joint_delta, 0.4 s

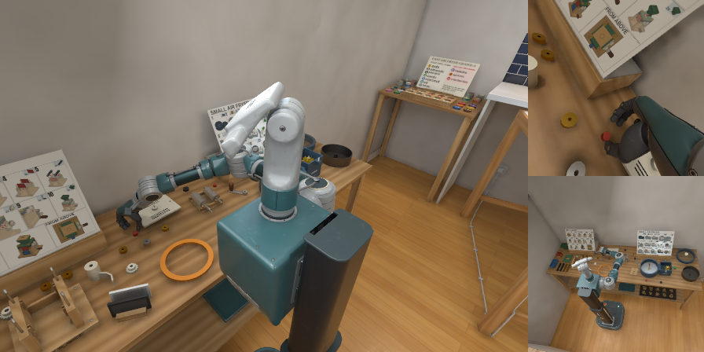R joints 83 10 -101 71 60 -47 46, 644 130 46, 1 1 -100, 87 50 1, 34, tips 15 22 124, 24 71 125, 6 71 125, -10 40 66, -21 39 60. Torso joints 683. Base. Camera -228 352 815, 57 -61 -55, -71 -70 5

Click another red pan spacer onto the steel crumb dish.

R488504497500487508505500t500500500r500501500l500500500 B500500500
